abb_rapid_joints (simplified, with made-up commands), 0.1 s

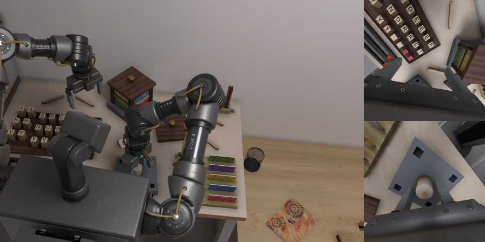R joints 113 8 -114 130 -60 6 146, 371 -84 50, 0 0 -100, -88 47 0, 56. L joints 133 12 -130 96 -57 39 -138, 541 150 201, 0 0 -100, 78 -62 0, 110. Torso joints 720. Base. Camera -411 -260 1266, 65 3 -76, 15 -98 10
T_ROB_R: MoveAbsJ [113.2,8.2,-113.7,129.7,-60.1,5.6,146.2], v10, fine, tool0;
T_ROB_R: g_MoveTo 55.5;
T_ROB_L: MoveAbsJ [132.6,12.3,-129.6,96.0,-57.0,38.5,-138.3], v10, fine, tool0;
T_ROB_L: g_MoveTo 110.0;
Set_torso [720.4];
Set_base [0.0,0.0,0.0];

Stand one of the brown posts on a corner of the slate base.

T_ROB_R: MoveAbsJ [117.7,9.6,-112.3,130.5,-59.5,9.7,146.8], v200, fine, tool0;
T_ROB_R: g_MoveTo 33.5;
T_ROB_L: MoveAbsJ [132.8,12.3,-129.5,96.0,-57.0,38.6,-138.3], v10, fine, tool0;
Set_torso [719.5];
